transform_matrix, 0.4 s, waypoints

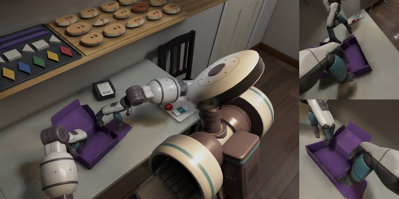R 621 17 915, -4 13 -99, 88 47 3, 77, tips 21 9 153, 30 107 155, 6 107 154. L 614 222 897, 2 1 -100, -23 97 1, 29, tips 21 -24 153, 22 -92 155, 9 -55 93. Base. Camera -151 662 2087, 45 -56 -69, -73 -67 7
right matrix: -0.471 0.881 -0.038 0.621 0.871 0.472 0.135 0.017 0.136 0.031 -0.990 0.915; gripper: 0.077; thumb: 0.021 0.009 0.153; index: 0.030 0.107 0.155; middle: 0.006 0.107 0.154
left matrix: -0.972 -0.233 0.016 0.614 -0.232 0.973 0.011 0.222 -0.018 0.007 -1.000 0.897; gripper: 0.029; thumb: 0.021 -0.024 0.153; index: 0.022 -0.092 0.155; middle: 0.009 -0.055 0.093
base: 0.000 0.000 0.000

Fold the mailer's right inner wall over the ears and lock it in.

right matrix: -0.809 0.582 -0.081 0.629 0.569 0.810 0.140 -0.047 0.147 0.067 -0.987 0.909; gripper: 0.092; thumb: 0.021 0.002 0.153; index: 0.030 0.114 0.155; middle: 0.006 0.114 0.155
left matrix: -0.893 -0.450 0.015 0.615 -0.450 0.893 0.011 0.200 -0.018 0.003 -1.000 0.900; gripper: 0.037; thumb: 0.022 -0.019 0.153; index: 0.022 -0.097 0.155; middle: 0.009 -0.054 0.092
